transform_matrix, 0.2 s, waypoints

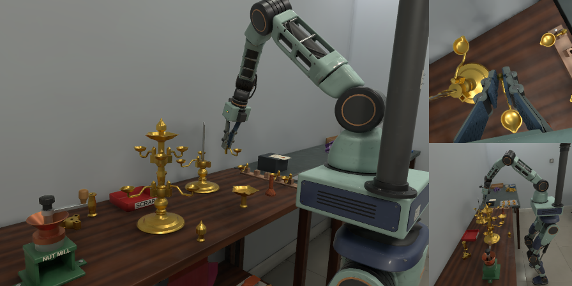R 620 -197 177, 34 -6 -94, -23 -97 -2, 11. Base. Camera -216 786 413, 67 -72 -18, -73 -68 3
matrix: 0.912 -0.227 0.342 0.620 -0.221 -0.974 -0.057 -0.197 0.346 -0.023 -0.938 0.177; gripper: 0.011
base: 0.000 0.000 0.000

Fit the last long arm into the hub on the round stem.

matrix: 0.936 -0.058 0.346 0.621 -0.064 -0.998 0.005 -0.172 0.345 -0.026 -0.938 0.180; gripper: 0.001
base: 0.000 -0.001 0.000
